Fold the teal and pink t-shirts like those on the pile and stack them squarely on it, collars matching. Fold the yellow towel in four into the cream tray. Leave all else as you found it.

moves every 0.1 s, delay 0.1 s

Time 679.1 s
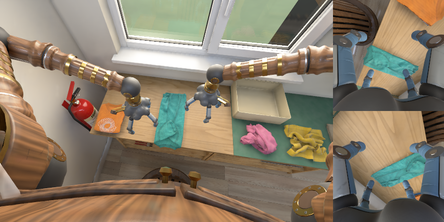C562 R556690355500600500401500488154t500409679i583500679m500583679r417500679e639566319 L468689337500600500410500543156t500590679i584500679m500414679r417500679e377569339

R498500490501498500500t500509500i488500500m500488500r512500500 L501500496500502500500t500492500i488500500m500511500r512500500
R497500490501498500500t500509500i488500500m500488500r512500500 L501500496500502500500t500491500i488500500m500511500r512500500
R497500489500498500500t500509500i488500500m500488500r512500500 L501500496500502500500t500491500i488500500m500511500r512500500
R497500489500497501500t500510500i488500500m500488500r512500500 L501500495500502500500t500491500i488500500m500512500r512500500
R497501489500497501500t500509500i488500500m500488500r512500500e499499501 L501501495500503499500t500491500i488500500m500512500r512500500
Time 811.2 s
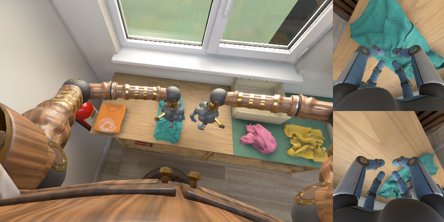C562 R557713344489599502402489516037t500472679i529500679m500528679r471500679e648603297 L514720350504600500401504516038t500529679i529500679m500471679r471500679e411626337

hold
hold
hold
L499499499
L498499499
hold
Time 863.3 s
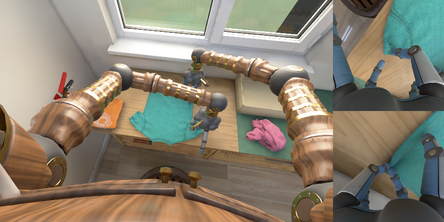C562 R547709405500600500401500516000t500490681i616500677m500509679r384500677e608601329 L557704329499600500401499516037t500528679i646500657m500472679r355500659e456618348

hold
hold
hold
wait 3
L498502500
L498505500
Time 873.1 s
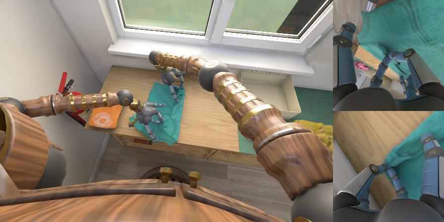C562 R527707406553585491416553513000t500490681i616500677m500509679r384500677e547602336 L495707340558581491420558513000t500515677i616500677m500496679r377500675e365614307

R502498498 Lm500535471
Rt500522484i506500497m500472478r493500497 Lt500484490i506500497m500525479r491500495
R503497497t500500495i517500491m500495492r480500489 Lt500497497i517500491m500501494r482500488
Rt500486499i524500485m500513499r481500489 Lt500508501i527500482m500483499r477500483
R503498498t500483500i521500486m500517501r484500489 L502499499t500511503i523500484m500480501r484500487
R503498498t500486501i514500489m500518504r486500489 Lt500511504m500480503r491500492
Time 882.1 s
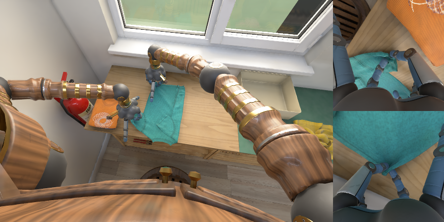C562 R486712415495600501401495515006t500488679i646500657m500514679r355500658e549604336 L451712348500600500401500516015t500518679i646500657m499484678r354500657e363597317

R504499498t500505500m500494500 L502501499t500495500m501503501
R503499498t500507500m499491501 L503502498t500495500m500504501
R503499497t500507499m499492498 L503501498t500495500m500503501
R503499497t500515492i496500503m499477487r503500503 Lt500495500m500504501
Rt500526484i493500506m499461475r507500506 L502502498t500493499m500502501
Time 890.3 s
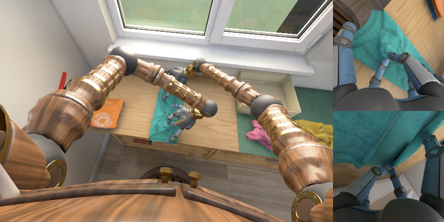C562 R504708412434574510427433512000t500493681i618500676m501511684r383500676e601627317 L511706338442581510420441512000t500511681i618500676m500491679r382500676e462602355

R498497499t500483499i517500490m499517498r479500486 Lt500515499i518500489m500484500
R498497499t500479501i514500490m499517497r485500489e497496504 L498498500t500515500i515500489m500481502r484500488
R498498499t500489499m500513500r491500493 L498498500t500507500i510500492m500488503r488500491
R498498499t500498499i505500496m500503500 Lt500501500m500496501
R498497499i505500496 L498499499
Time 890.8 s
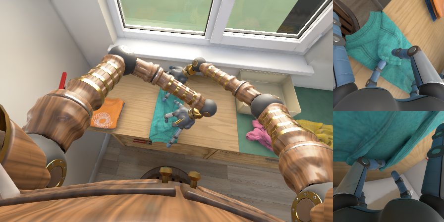C562 R503707412434574510427433512033t500474679i641500662m500526678r355500659e601626318 L510705338442581510420441512032t500526679i645500658m500474679r355500658e461602355

R498497499i505500496r499500499 L497498499m500501500
R498498499m500499500r499500499
R498498499
L499499499
R499499498500500497500 L500499499499500498500
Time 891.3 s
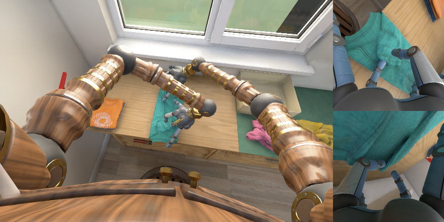C562 R503706412434574510427433512031t500475679i646500658m500525679r354500657e601626318 L510705338442581510420441512031t500525679i646500658m500475679r354500658e461601356

R500499498499500493500 L502499499499500495500
R500499498499500490500 L504499498499500493500
R500500498498500488500 L504499498499500491500
R501501499497500485500 L505500498499500489500
R501501499497500484500e481475522 L505500499498500488500
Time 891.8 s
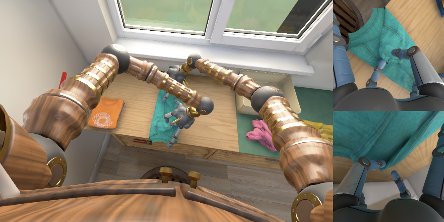C562 R504707412447584508417446514030t500475679i646500658m500525679r354500657e600620323 L512705337452587508414451514031t500525679i646500658m500475679r354500658e455601356

R501501498498500483500 L505500498498500487500
R501501498498500483500 L504501498498500487500e472499500
R501501498497500483500 L504502498498500486500e470500499
R501501499497500483500 L503503499497500486500
R501502499497500483500 L503503498497500485500
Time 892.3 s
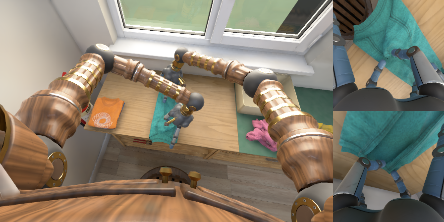C562 R506709411476597504404476516030t500475679i646500658m500525679r354500657e589608333 L516706337475597504404475515031t500525679i646500658m500475679r354500658e441601357

R501501498497500483500 L504503499498500485500
R502500498498500485500 L504503498498500486500
R503500498499499488500 L506503498498500488500
R505500498499499491500 L507502498498500490500
R505500498499500494500 L506501498499500493500
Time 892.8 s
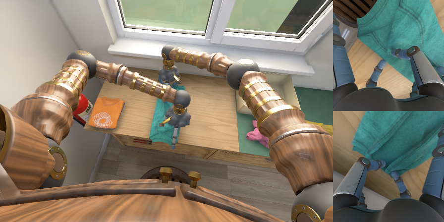C562 R509710411504600499401504516030t500475679i646500658m500525679r354500657e571601338 L520708336501600500401502516031t500525679i646500658m500475679r354500658e422606352

L503501498500500496500
R501499498500500499500
R501499498500500499500 L501499499
L501499499
hold
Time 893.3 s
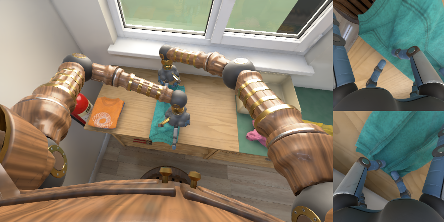C562 R509710411507600499402507516030t500475679i646500658m500525679r354500657e569601338 L521708336505600500401505516031t500525679i646500658m500475679r354500658e420607351

hold
hold
R502499498 L502500499
hold
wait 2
R501491498500500502500 L500492496500500501500
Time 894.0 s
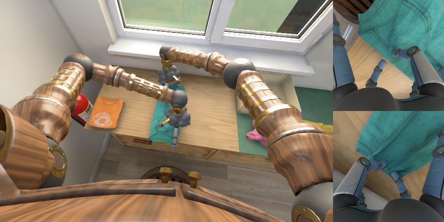C562 R510710411507600499402507516030t500475679i646500658m500525679r354500657e569601338 L521709336505600500401505516031t500525679i646500658m500475679r354500658e420607351

R502484497501500503500e512492502 L499485493500500502500e505490505
R504481497501500504500e517491502 L500480490501500503500
R506482496501500505500e520494501 L499479488501500504500
R512488495500500504500 L490481488
R518493494 L480484489
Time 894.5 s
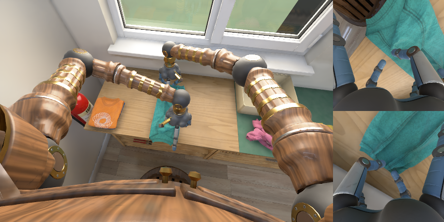C562 R511703410501600500401501516030t500475679i646500658m500525679r354500657e581597338 L520700332501600501401501516031t500525679i646500658m500475679r354500658e421602353

R524496492 L469487490
R528497490 L463489493
R530497489500499500500e528498494 L463491497500501501500
R530495488e527496494 L466493500
R531493486500498500500e529495493 L467493503499502501500
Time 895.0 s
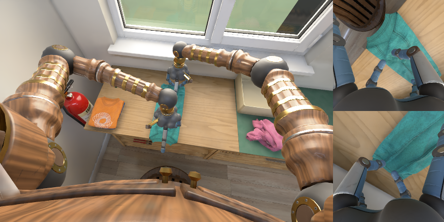C562 R526701405500600500401500515030t500475679i646500658m500525679r354500657e598596335 L502694329500600501401500517031t500525679i646500658m500475679r354500658e402595349

R532492483499497500500 L467494505499503501500
R531491480499496500500 L467494504500504501500e470480490
R529491478499496500500 L468494504500504500500e471478489
R526491477500496500500 L471495503500504500500
R523491476500496500500 L473496503500504501500
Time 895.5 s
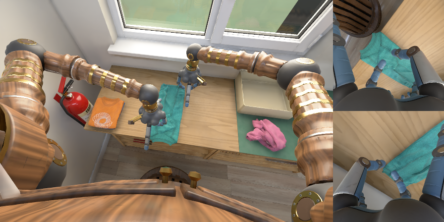C562 R540697397500600500400500510030t500475679i646500658m500525679r354500657e614593329 L485691331500600500403500522031t500525679i646500658m500475679r354500658e388586344

R519492475499496500500 L477497503500504501500
R515493474499496500500 L480498504500504500500
R512494472499495500500e518494490 L482498505500504500500
R510494469499495499500 L483497505500505501500
R508493467499495499500 L484497505500505501500
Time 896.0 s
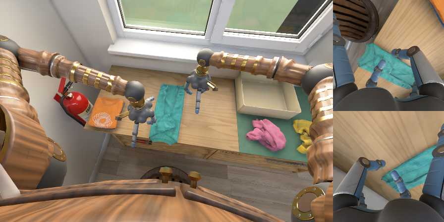C562 R550693383499600501400499501030t500475679i646500658m500525679r354500657e629590321 L472689334500600500405500530031t500525679i646500658m500475679r354500658e377578338

R506494465499495500500 L486498506500505500500
R503495466499496500500 L489499506500504500500
R501495468499496500500e511496492 L492499505500504500500
R500496474499497500500e507496495 L494499504500503500500
R499497481500498500500e505498496 L496499503500502500500
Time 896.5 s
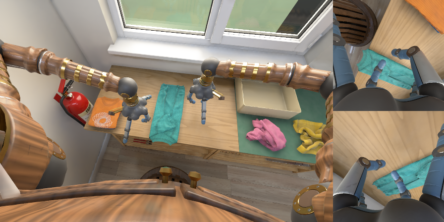C562 R553690364500600500400500492030t500475679i646500658m500525679r354500657e639588314 L465689338500600500408500540031t500525679i646500658m500475679r354500658e372571335

R499499489
R501500496499499500500
hold
R500499499
hold
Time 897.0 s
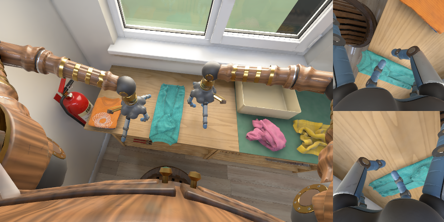C562 R552690360500600500401500490030t500475679i646500658m500525679r354500657e640588314 L464689339500600500409500540031t500525679i646500658m500475679r354500658e371571335

hold
Lt500504502i498500501m500496502r502500501
Lt500524507i490500508m500475507r510500508
Lt500547508i478500515m500445507r522500515
Lt500565500i470500517m500429499r530500517
Lt500552495i474500513m500441493r526500513
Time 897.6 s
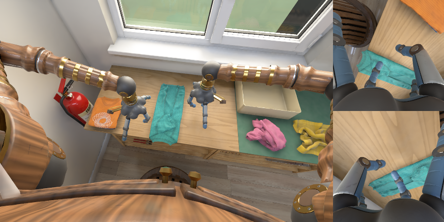C562 R552690360500600500401500490030t500475679i646500658m500525679r354500657e640587314 L464689339500600500409500540082t500551686i635500666m500450686r365500666e372571335

Lt500535492
hold
Lt500508497
Lt500503499
Lt500501500
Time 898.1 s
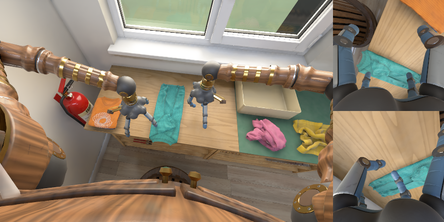C562 R552690360500600500401500490030t500475679i646500658m500525679r354500657e640587314 L464689339500600500409500540196t500609679i610500679m500391679r390500678e372571335

Rt500488504i495500504m500512504r505500504
Rt500461509i484500512m500540508r516500512
Rt500441506i473500517m500566504r528500518
Rt500437496i471500516m500564497r529500516
Rt500455492i479500510m500547492r521500510
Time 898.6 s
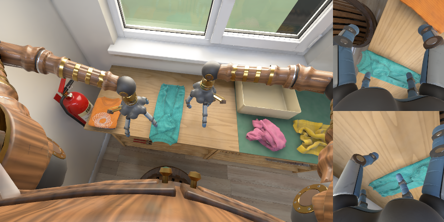C562 R552690360500600500401500490107t500436688i630500669m500563687r370500669e640587314 L464689339500600500409500540196t500610679i610500679m500391679r390500679e372571335

Rt500476493m500524493
hold
Ri499500500
hold
hold
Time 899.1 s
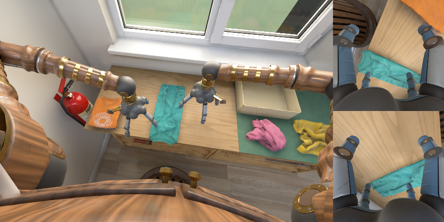C562 R552690360500600500401500490195t500390679i610500679m500609679r390500679e640587314 L464689339500600500409500540196t500610679i610500679m500391679r390500679e372571335

R501496499e499498500 L500496499e503495503
R501489499e499491500 L500489499e503488503
R500481499e499483501 L501481499e502482502
R500476499e499479501 L501476499e502478502
R500473499e500477501 L500473499e501475501
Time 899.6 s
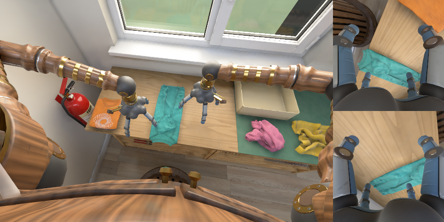C562 R552689360500600500401500490195t500390679i610500679m500610679r390500679e640586313 L464688339500600500409500540196t500610679i610500679m500391679r390500679e372568335

R500477499e499479501 L500476499e501478501
R500480499e499481501 L500480499e502481501
R500483499e499483501 L500484499e502484502
R501489499e498488500 L500490499e503489502
Re498495500 Le502496502
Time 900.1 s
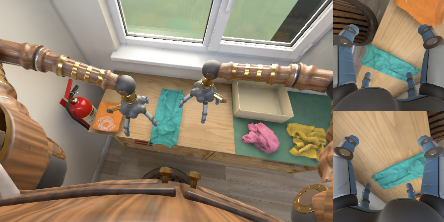C562 R552688360500600500401500490195t500390679i610500679m500610679r390500679e640586314 L464687339500600500409500540196t500610679i610500679m500391679r390500679e372569335

hold
R500500498
hold
Rt500501500i499500500m500499500r501500500 Lt500499500i499500500r501500500
Rt500507500i493500500m500494500r507500500 Lt500493500i493500500m500505500r507500500
R500499497t500512500i488500500m500489500r512500500 Lt500488500i488500500m500511500r512500500
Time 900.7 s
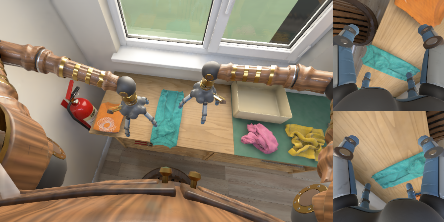C562 R552690360500600500401500490195t500390679i609500679m500609679r391500679e640588313 L464689339500600500409500540196t500610679i609500679m500391679r391500679e372570335

R500499495t500511500i488500500m500489500r512500500 L500499498500501500500t500489500i488500500m500511500r512500500
R500500494t500508500i489500500m500489500r511500500 L500499497t500492500i488500500m500510500r512500500
R499500493500499500500t500505500i488500500m500489500r511500500 L501499497500501500500t500495500i488500500m500510500r512500500
R499499492t500505500i488500500m500489500r512500500 L501499497t500495500i488500500m500510500r512500500
R499499492500498501500t500506500i488500500m500489500r512500500 L500500497501501500500t500494500i488500500m500510500r512500500
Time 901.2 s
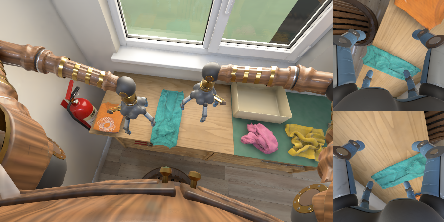C562 R552690358500600500401500489167t500406679i591500679m500592679r409500679e641588313 L464689338500600500409500542168t500594679i590500679m500407679r410500679e372570335

R498499492t500508500i488500500m500489500r512500500 L500500496501502500500t500493499i488500500m500510499r512500500
R498500491501498500500t500508500i488500500m500489500r512500500 L501500496500502500500t500492499i488500500m500510499r512500500
R498500490501498500500t500509500i488500500m500489500r512500500 L501500496500502500500t500491500i488500500m500511500r512500500
R497500490500498501500t500509500i488500500m500488500r512500500 L500500496500502500500t500491500i488500500m500512500r512500500
R497500489500498501500t500509500i488500500m500488500r512500500 L501500496500502499500t500490500i488500500m500512500r512500500
